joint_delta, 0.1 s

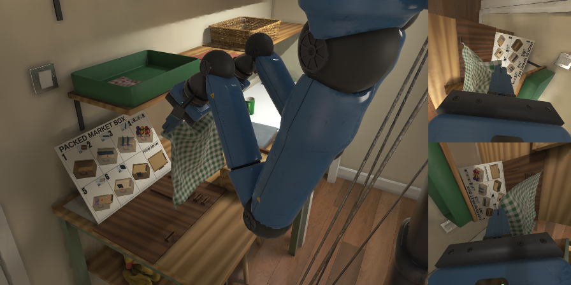R joints -10 7 139 -6 -108 -84, 503 -168 434, 63 0 -78, -78 0 -63, 2. L joints -31 12 132 -20 -108 -71, 503 45 433, 63 0 -78, 78 0 63, 2. Torso joints 836. Base. Camera 2 654 815, 45 -75 -48, -86 -52 0

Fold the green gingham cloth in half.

R501500500500501500498 L500500500500500500499 B500500500
